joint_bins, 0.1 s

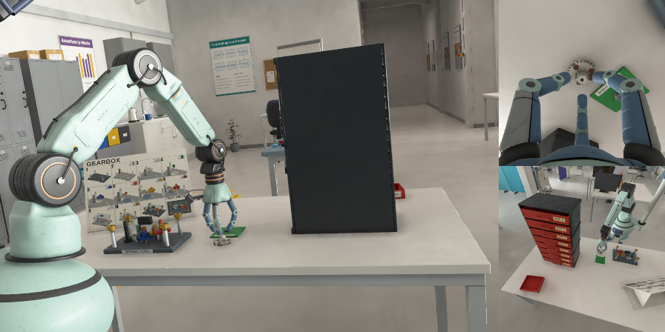R joints 0 36 98 1 36 -34, 491 -1 51, 0 0 -100, 84 55 0, 40, tips 0 -28 146, 24 13 146, -24 14 146. Torso joints 205. Base. Camera -524 -1008 472, 75 64 -16, 63 -77 -12

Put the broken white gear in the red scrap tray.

128 130 127 126 126 129 54 128 132 127 123 126 126 132 125 126 128 128 128 128
